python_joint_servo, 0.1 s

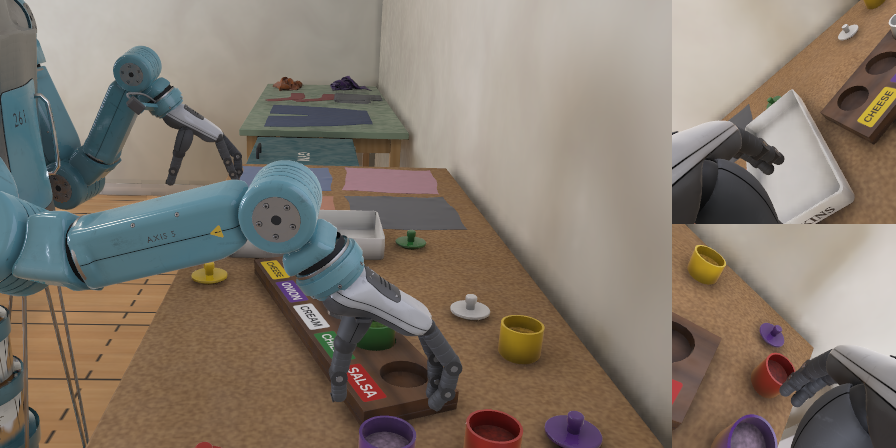R joints 38 41 2 68 37 -70 -6, 563 -536 95, 0 0 -100, 98 -19 0, 80, tips 15 -1 125, 21 94 126, 4 94 125. L joints 19 -2 -27 136 -13 -115 19, 395 110 148, 0 0 -100, -100 0 0, 96, tips 15 12 123, 21 -106 124, 4 -106 125. Torso joints 358. Base. Camera 389 -1071 458, 20 93 -32, 98 -20 3
right.servo_j([0.667, 0.714, 0.038, 1.186, 0.649, -1.222, -0.103])
right.gripper.move(0.080)
right.move_thumb(0.015, -0.001, 0.125)
right.move_index(0.021, 0.094, 0.126)
right.move_middle(0.004, 0.094, 0.125)
left.servo_j([0.326, -0.028, -0.476, 2.370, -0.228, -2.004, 0.336])
left.gripper.move(0.096)
left.move_thumb(0.015, 0.012, 0.123)
left.move_index(0.021, -0.106, 0.124)
left.move_middle(0.004, -0.106, 0.125)
torso.move(0.358)
base.move(0.000, 0.000, 0.000)

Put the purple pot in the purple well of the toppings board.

right.servo_j([0.662, 0.711, 0.038, 1.186, 0.646, -1.215, -0.102])
right.move_index(0.021, 0.094, 0.125)
right.move_middle(0.004, 0.095, 0.126)
